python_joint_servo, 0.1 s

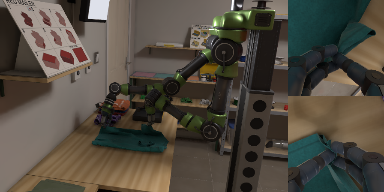R joints -15 40 52 28 -70 109, 722 -23 55, 14 -14 -98, -22 -97 10, 0, tips 0 -10 144, 12 1 146, -12 2 145. L joints -19 -2 116 42 -76 140, 444 -19 105, 0 -29 -96, 42 -87 27, 0, tips 0 3 145, 12 -7 147, -12 0 146. Torso joints 610. Base. Camera 254 1455 678, 15 -95 -27, -98 -17 4
right.servo_j([-0.263, 0.699, 0.907, 0.482, -1.215, 1.911])
right.gripper.move(0.000)
right.move_thumb(0.000, -0.010, 0.144)
right.move_index(0.012, 0.001, 0.146)
right.move_middle(-0.012, 0.002, 0.145)
left.servo_j([-0.328, -0.041, 2.030, 0.740, -1.332, 2.449])
left.gripper.move(0.000)
left.move_thumb(0.000, 0.003, 0.145)
left.move_index(0.012, -0.007, 0.147)
left.move_middle(-0.012, 0.000, 0.146)
torso.move(0.610)
base.move(0.000, 0.000, 0.000)

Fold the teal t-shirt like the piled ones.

right.servo_j([-0.315, 0.713, 0.882, 0.367, -1.175, 1.981])
right.move_thumb(0.000, 0.010, 0.134)
right.move_index(0.012, -0.016, 0.137)
right.move_middle(-0.012, -0.012, 0.137)
left.servo_j([-0.204, -0.086, 2.033, 0.867, -1.356, 2.339])
left.move_thumb(0.000, -0.019, 0.132)
left.move_index(0.012, 0.013, 0.138)
left.move_middle(-0.012, 0.015, 0.137)
